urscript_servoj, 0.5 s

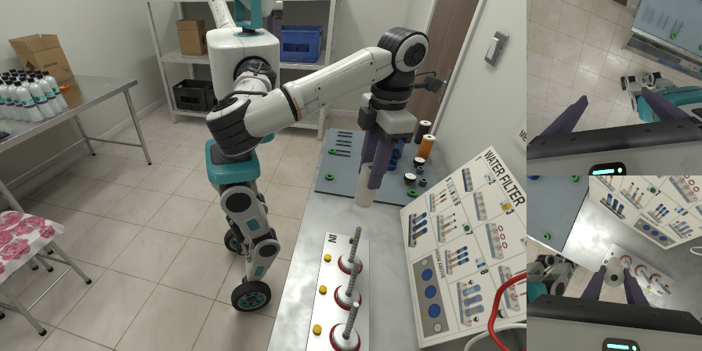R joints 79 112 -57 110 -78 110 8, 236 -546 266, 0 1 -100, -11 -99 -1, 41. L joints 22 126 21 127 -35 99 -138, 223 298 377, 0 0 -100, 0 -100 0, 128. Torso joints 385. Base. Camera -80 -976 633, 15 79 -59, 98 -20 -3
servoj([1.3850, 1.9471, -0.9982, 1.9179, -1.3543, 1.9207, 0.1446]) # right
rq_move(174) # right
servoj([0.3773, 2.2042, 0.3739, 2.2235, -0.6062, 1.7262, -2.4074]) # left
rq_move(0) # left
set_torso([0.385])
set_base([0.000, 0.000, 0.0000])

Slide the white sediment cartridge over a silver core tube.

servoj([1.1540, 2.1156, -0.9766, 1.8083, -1.3099, 1.7431, -0.1100]) # right
rq_move(193) # right
servoj([0.3774, 2.2044, 0.3742, 2.2225, -0.6061, 1.7272, -2.4080]) # left
set_base([0.000, 0.000, 0.0003])
